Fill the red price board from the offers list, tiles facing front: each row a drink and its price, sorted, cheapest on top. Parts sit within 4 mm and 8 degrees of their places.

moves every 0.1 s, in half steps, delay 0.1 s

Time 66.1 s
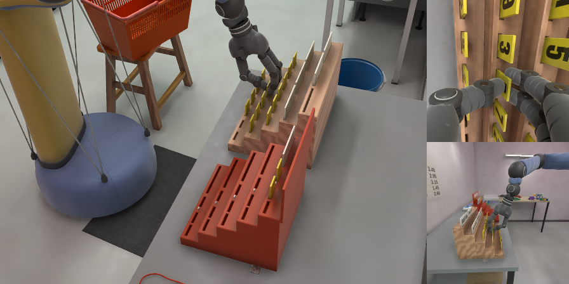C544 R521741561535593487587462468000t500499673i515518680m485518680e407629513

hold
R502502496
R502494496
R502476498
R500458498
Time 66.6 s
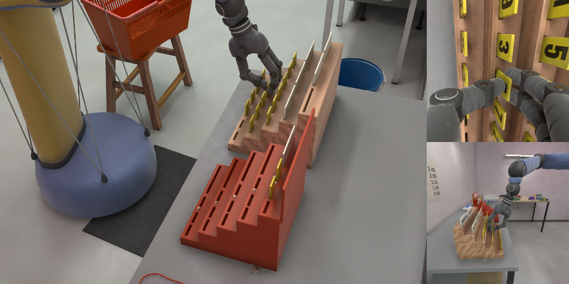C544 R521739561535593487587462468000t500499673i515519680m485518680e407628512

R492446495
R485446487e469472489
R478452468e453476482
R476462446e442484477
R478472420e430496472
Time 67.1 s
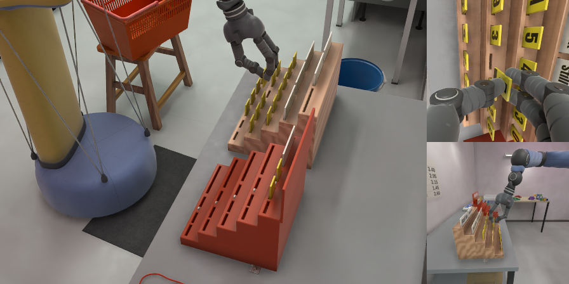C544 R517725555536593487587462468000t500499673i515519680m485518680e398623509

R484478402500500500500e426502472
R488480393e428502474
R492480393
R494478393
R492480393
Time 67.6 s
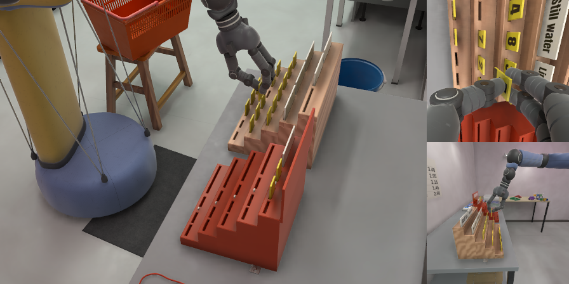C544 R513718529536593487587462468000t500499673i515519680m485518680e383625504

R491480391498502498500e445500486
R492482393
R492480393
R492480393
R493480391
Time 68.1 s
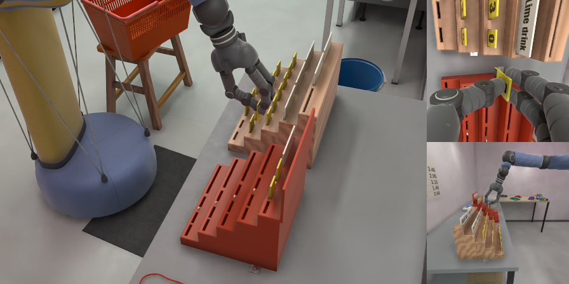C544 R511711501537592487586461467000t500499673i515519680m485518680e374626501

R492482393e466500493
R492480393498500498500e472492496
R493478391
R493480391
R492480393
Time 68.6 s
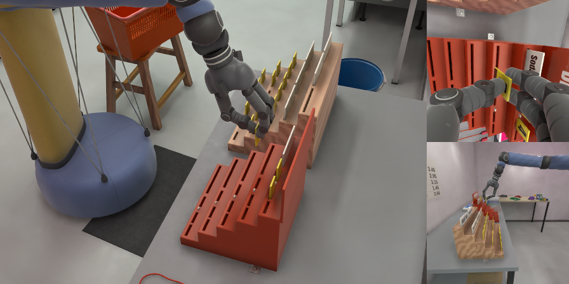C544 R508705474538592487586460468000t500499673i515519680m485518680e371625501

R492482393
R494480393e500488502
R494480393e508482505
R498480396
R501490406
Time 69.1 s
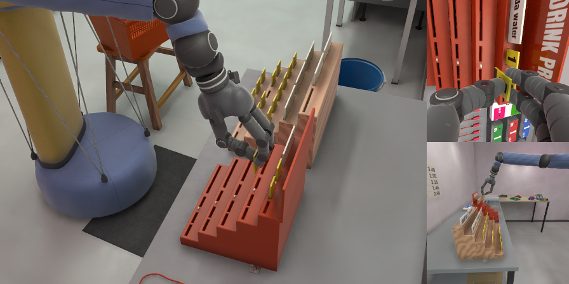C544 R506699446538592487586460468000t500499673i515519680m485518680e377622502

R508500420
R512520445496502500500
R517534465
R520540481
R519538491
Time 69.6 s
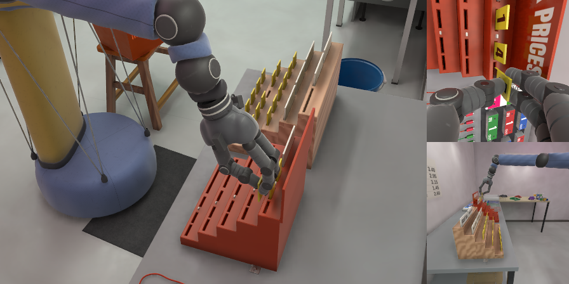C544 R509703433538591486586460468000t500499673i515519680m485518680e388624505

R514530495
R508518495500500498500
hold
R502506498
hold
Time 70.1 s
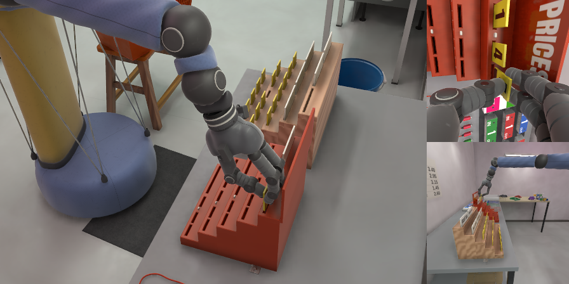C544 R511706432539591486585459468000t500499673i515519680m485518680e389625505

hold
R502506498
R502506498500498500500
R502508498500496500500
R502510498500494500500
R502510498
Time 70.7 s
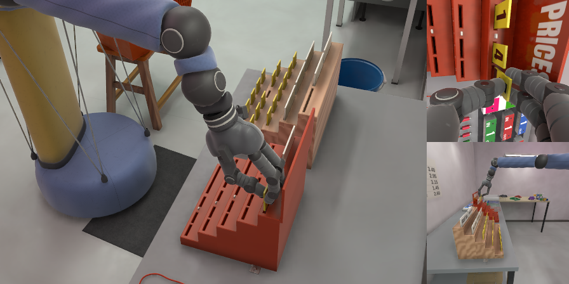C544 R511707433539591487586459470000t500499673i515519680m485518680e389626505

R502508498
R502506498
R502510498
R502512498
R502514498
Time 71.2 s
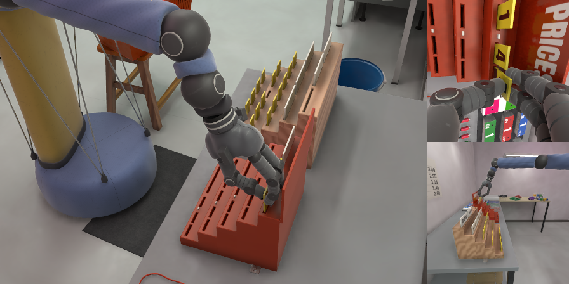C544 R511708433539591487586459471000t500499673i515519680m485518680e389626505

R504516498
R502516498
R502516498
R502516498
R502516498
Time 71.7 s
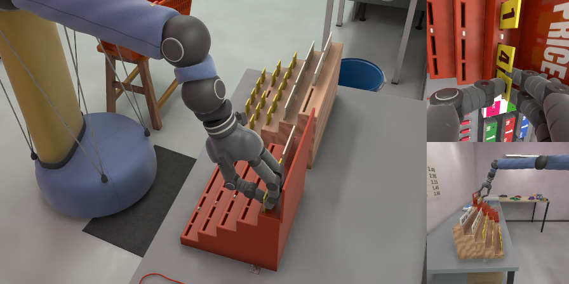C544 R511711433539591487586459471000t500499673i515519680m485518680e389628505

R502514498e482494495
hold
hold
R502508496
Rt500496502i500502500m500504500
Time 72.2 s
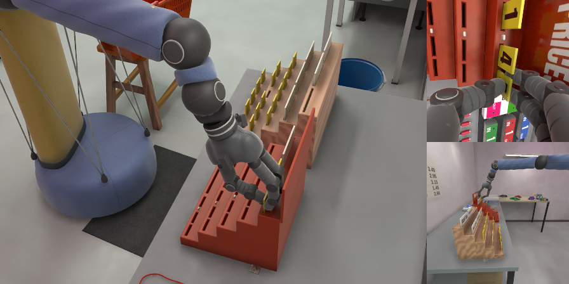C544 R511712433539591487586459471000t500499672i515519680m485518680e389627505

Rt500493504i500504500m500507500
Rt500490505i500505500
Rt500491504i500503500m500505500
Rt500497500i500501499m500501499
hold
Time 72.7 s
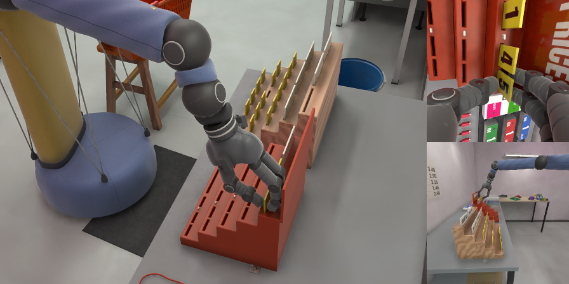C544 R511712433539591487586459471013t500489677i515524680m485525680e389627505

Rt500502498m500499498
Ri500500499
hold
Rm500501500
Rt500499500i500501499
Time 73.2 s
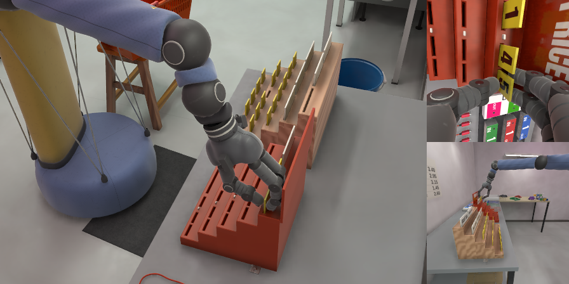C544 R511712433539591487586459471010t500491675i515524679m485524678e389627505

hold
hold
hold
hold
R502500498
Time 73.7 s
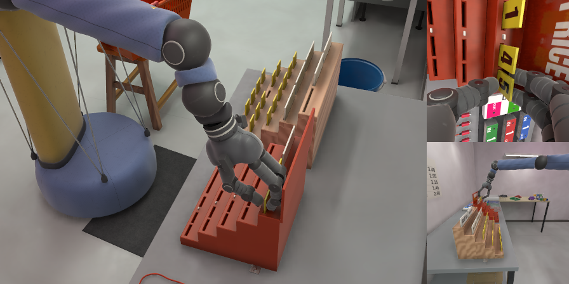C544 R511712433539591487586459471012t500490675i515525678m485524678e389627505

R502492498
R502476498
R502460500
R499454508
R498458524
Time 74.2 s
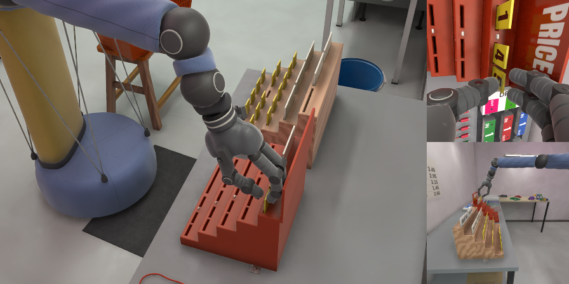C544 R510704433539591487586459471012t500490675i515525678m485524678e388624505

R500472548
R506488573
R513504589500500502500e451492488
R522512600
R530514603502500502500
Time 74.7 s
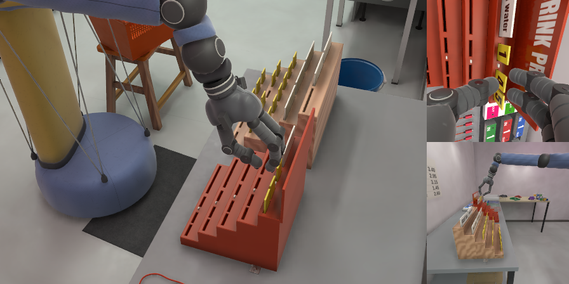C544 R512700453539591486586459471012t500490675i515525678m485524678e379622503

R530514603
R530514603
R530514603502500502500e496496500
R530512603e504490502
R532512603e508494503
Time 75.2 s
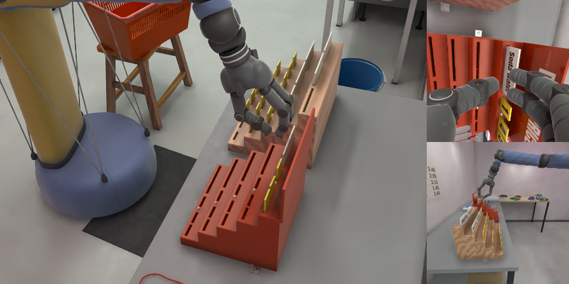C544 R519703480537592486587460470012t500490675i515525678m485524678e381622503

R530514601e514492505
R530514601504502502500
R530514603
R532514603
R530516603e527492510
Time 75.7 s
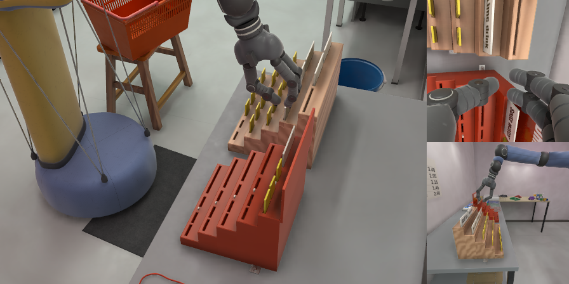C544 R526705508536592486587461469012t500490675i515525678m485524678e390621506

R530514601e535484515
R532512601
R532514601502500502500
R535516595
R539520587e550488526
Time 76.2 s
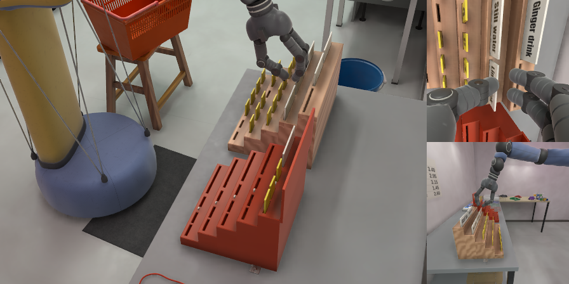C544 R534708535536592486587462468012t500490675i515525678m485524678e403619512

R539526569502502500500
R534532549
R520544526
R509550509
R504548498
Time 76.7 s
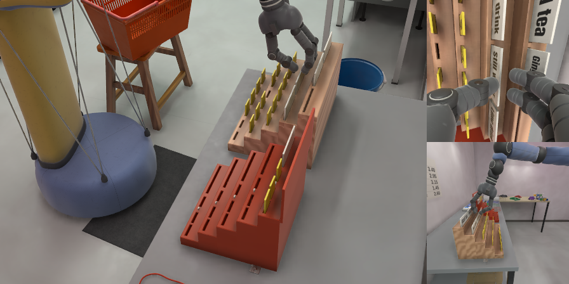C544 R540716547535593486587462467012t500490675i515525678m485524678e413621517

R502540496
R502528496
R502516496
R502510498
hold
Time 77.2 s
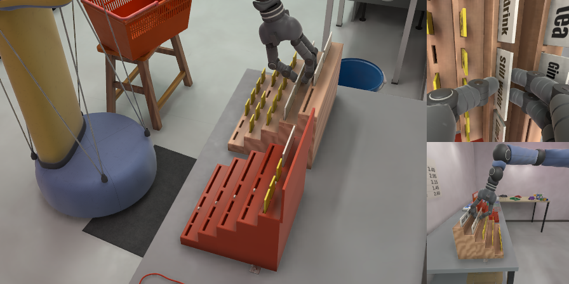C544 R541722547535593487587462467012t500490675i515525678m485524678e414623517

hold
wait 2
Rt500510494i500495501m500495501
hold
Rt500508496i500494501m500494501
Rt500504498i500493499m500493499
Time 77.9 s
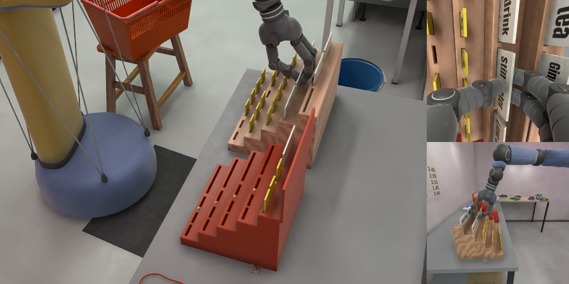C544 R541722547535593487587462467000t500498671i515521679m485521679e414624517

Rt500504499i500492499m500492499
Rt500505499i500492499m500492498
Ri500492499
Rt500507499i500490498
Rt500507498i500488496
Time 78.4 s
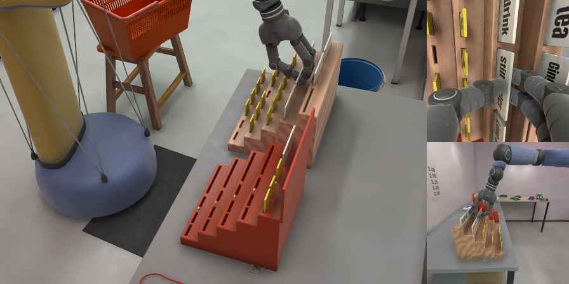C544 R541722547536592487587462467000t500498672i515518680m485519680e413623517

Rt500507497
hold
hold
R502502496e492488497
R502494496
R500476498
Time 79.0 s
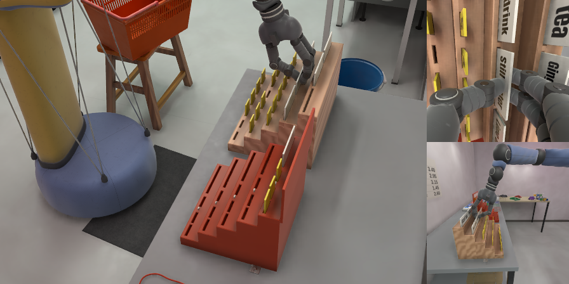C544 R541721547535593487587462467000t500499673i515518680m485519680e413622517

R498460498
R490448495
R483448489e471472490
R470458468e450480478
R460474447502500500500e432490469
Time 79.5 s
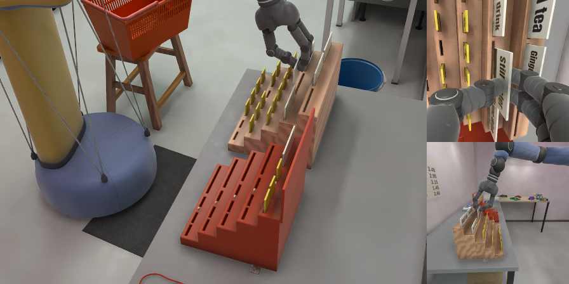C544 R537708544536592487586462467000t500499673i515518680m485519680e408617515

R454490424e425504464
R457498408502500498500e421510464
R462504399502500498500e420514466
R462502397502500498500e420516468
R462502397502500498500e426516472
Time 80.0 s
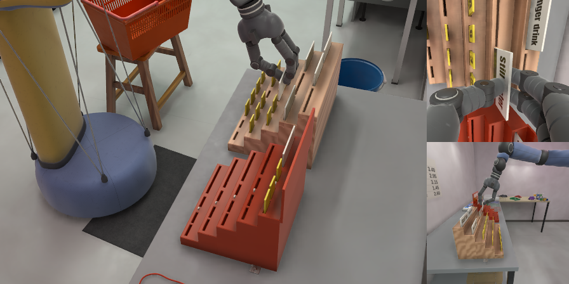C544 R525706521537592489586461467000t500499673i515518680m485519680e390620506

R462502397e426518474
R464504395500500498500e431514478
R464504397500500498500
R464504397502500498500
R466502397
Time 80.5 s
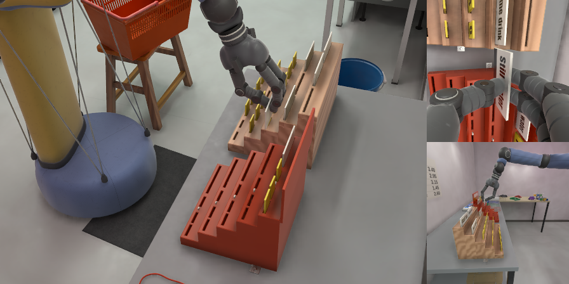C544 R515705495539592490585460466000t500499673i515518680m485519680e376625502

R475508408500502498500
R486518425500500498500e468506493
R500530446
R511538467
R517542483
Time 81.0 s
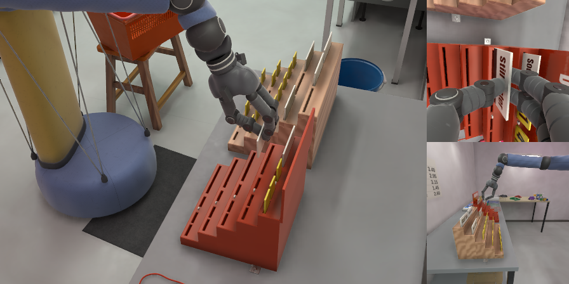C544 R512710478540591491585460466000t500499673i515518680m485519680e373627501

R517538491
R512528495
R508516497
R504510498
hold
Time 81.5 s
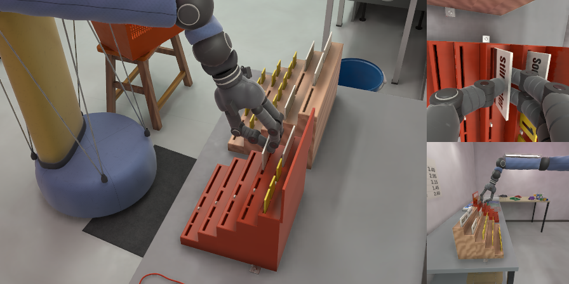C544 R514715476540591491585459466000t500499673i515518680m485519680e375628501

hold
hold
R502506496502502500500
R502508498
R502510498504504500500
R502510498504504500500
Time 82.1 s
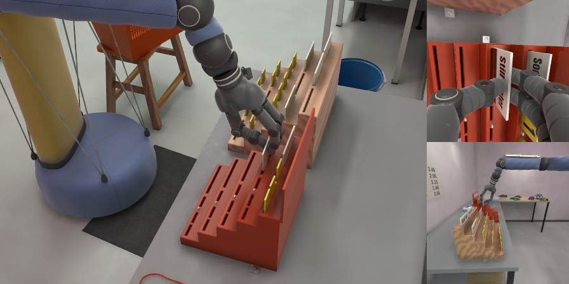C544 R515716476540591491584460464000t500499673i515518680m485519680e376629501

R502508498
R502508498
R502508498
R502510498
R502512498
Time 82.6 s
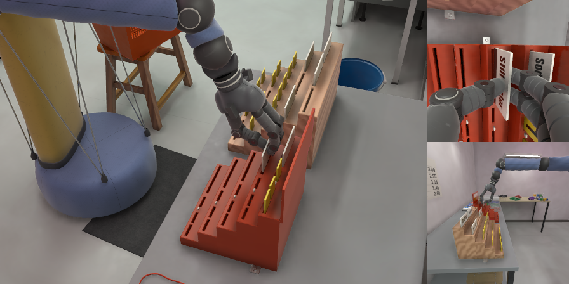C544 R515717477540591492584460463000t500499673i515518680m485519680e376629501

R502514498
R500512496
R499508492
R499508490
R502512494498500502500
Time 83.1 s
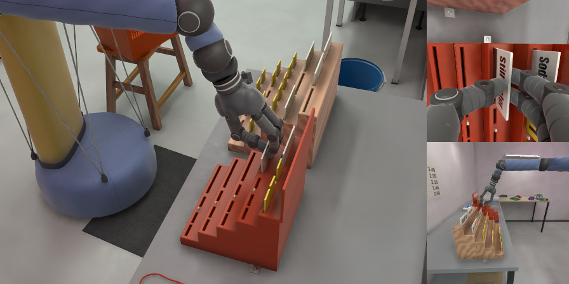C544 R514719476540591492584460463000t500499673i515518680m485519680e375630501

R504514498496500504500
R504514500494502504500
R502514502494502502500
R502514502496500502500
R502514500496500502500
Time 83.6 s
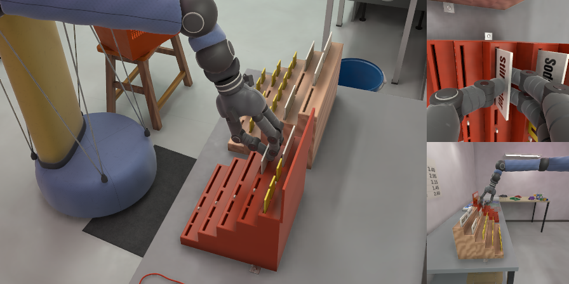C544 R514721476538592488585461464000t500499673i515518680m485519680e377630501

hold
hold
Rt500495502i500507500m500505500
Rt500492504i500506500m500507500
Rt500489505i500506499m500507500
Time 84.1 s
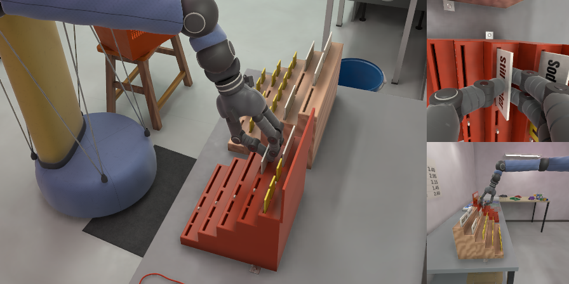C544 R514722476537592486585460465005t500495674i515522680m485523680e377630501

Rt500494503i500505500
Rt500499500i500503499m500501499
hold
Rt500501499m500500499
Ri500500499m500500499
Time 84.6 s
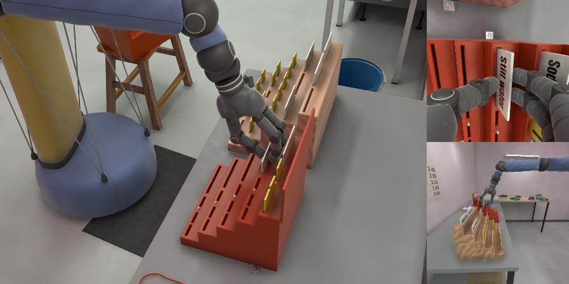C544 R514722476537592486585460465013t500491676i515526679m485526679e377630501

hold
hold
Ri500501500
hold
hold
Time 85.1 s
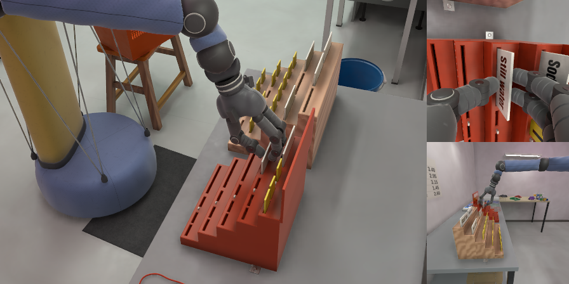C544 R514722476537592486585460465013t500491676i515526678m485526678e377630501

R502502498
R502496498
R502482498
R502466498e484484497
R498458506e480482496
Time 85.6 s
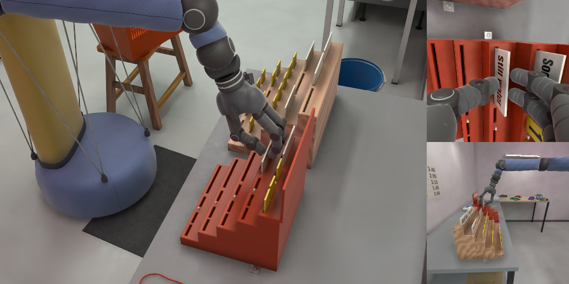C544 R514717476537592486585460465013t500491676i515526678m485526678e377629501

R493460515e474482496
R487478539500498502500
R485496563
R487518585
R490534598
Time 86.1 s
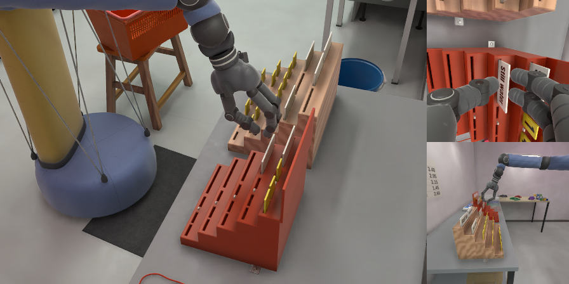C544 R511712489537592486585460465013t500491676i515526678m485526678e373627501

R496540604502498502500e490504497
R498542604e498498500
R498540604502498502500e510498503
R498542604500498502500e514502503
R504540601500498502500
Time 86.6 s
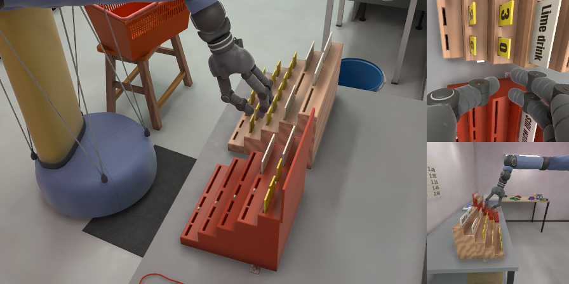C544 R509722517536592486586461467013t500491676i515526678m485526678e376628501

R508540595502498502500
R514544579502498502500
R515548559
R513550535e520504506
R509552515
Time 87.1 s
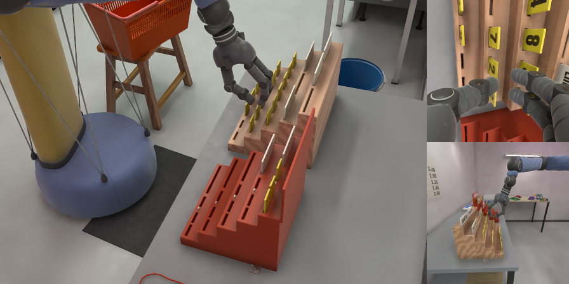C544 R512732536535593486587462467013t500491676i515526678m485526678e387629504

R504550500
R502546498
R502534498
R502520498
R502512496
